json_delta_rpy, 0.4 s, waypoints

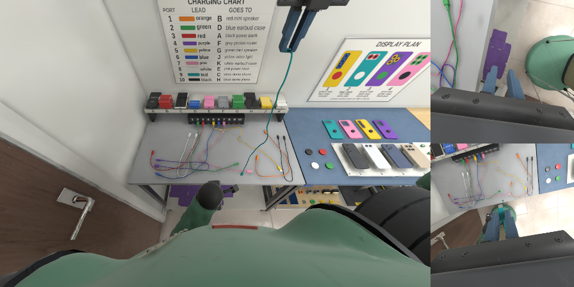R 454 -228 1412, 17 -3 -99, -17 -99 0, 12. L 336 -61 845, 28 -18 -94, -95 10 -30, 21. Base. Head -9 54. Camera 128 -16 1550, 57 -9 -81, -16 -99 0

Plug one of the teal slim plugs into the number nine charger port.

{"right": {"position": {"x": 0.3, "y": 0.5, "z": 0.0}, "grip": 0.00}, "left": {"position": {"x": -0.3, "y": -0.3, "z": 0.1}}, "base": {"forward": 0.0, "left": 0.1, "turn_left": 0.0}, "head": {"pan": 0.8, "tilt": -0.2}}
